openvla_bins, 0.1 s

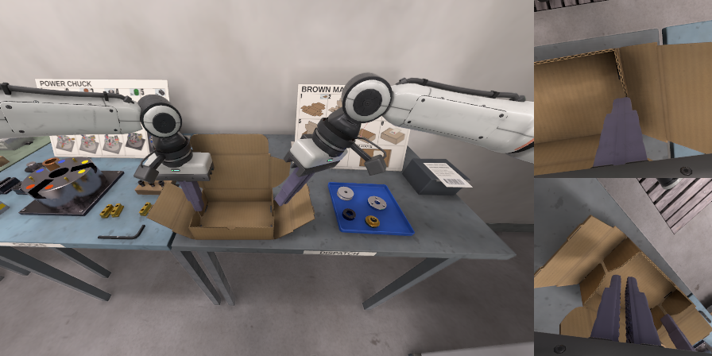R 39 49 430, -42 66 63, -73 18 -66, 7. L -191 76 497, 0 72 69, -100 -1 2, 0. Base. Head -5 43. Camera 455, 0 -73 -68

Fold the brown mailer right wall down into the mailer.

145 126 131 118 145 143 17 128 128 128 128 128 128 0 128 128 128 128 128
